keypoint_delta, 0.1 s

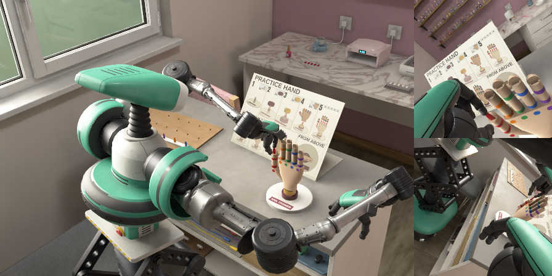R 335 861 912, 1 100 1, -70 0 71, 65, tips 15 7 124, 24 87 126, 7 87 125, -10 41 66, -21 39 60. L 176 842 1284, 14 97 21, -51 25 -82, 7, tips 15 -31 124, 15 -63 125, 7 -44 74, -10 -40 66, -22 -39 60. Base. Camera 1037, -3 52 85, 100 5 0

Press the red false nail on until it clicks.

R502500501502501497496501503t500500500i500500500m500500500l500501499 L500489505498499501494502494t500500500i500500501m500500499r500500500l500500500 B500500500
